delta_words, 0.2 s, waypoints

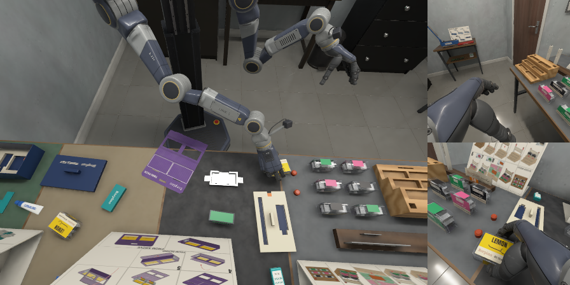R 265 746 309, 42 90 10, 17 3 -99, 57, tips 15 10 124, 23 82 126, 6 82 126, -10 40 64, -21 39 58. L 490 551 587, 4 85 -52, -100 8 5, 96, tips 15 12 123, 21 -106 124, 4 -106 125, -13 -107 122, -28 -104 102. Base. Camera 1570, 1 87 49, 100 -1 0

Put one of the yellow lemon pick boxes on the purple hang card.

R left 10 up 21 tipaway 0 close 16t501515499i499492499m500491498r500500497l500500499 L right 0 tipaway 0
